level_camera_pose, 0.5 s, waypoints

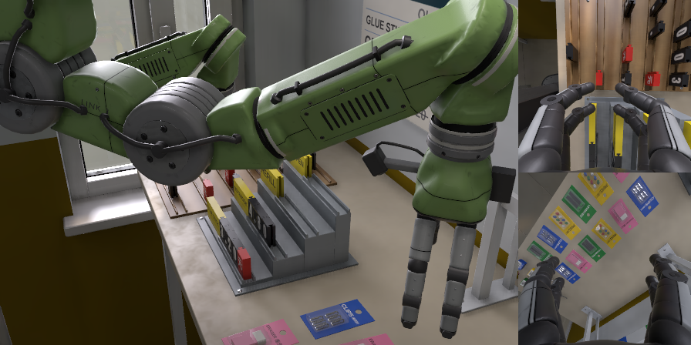R 185 378 480, 0 100 0, 39 0 92, 126, tips 18 -74 147, 18 74 147, -18 74 147, -18 -74 147. L -95 475 973, -9 96 26, 94 -1 35, 28, tips 19 22 147, 18 -22 147, -18 -22 147, -18 22 146. Base. Camera 1429, -1 46 89, 100 2 0
R546595370500600500539500592126t500500500i500500500m500500500r500500500 L476619493491596526594499535028t500500500i500500500m500500500r500500500 B500500500

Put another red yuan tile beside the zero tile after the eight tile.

R546594370500600500539500592126 L469631504490596527594500535028t500498500i500502500m500501500r500499500
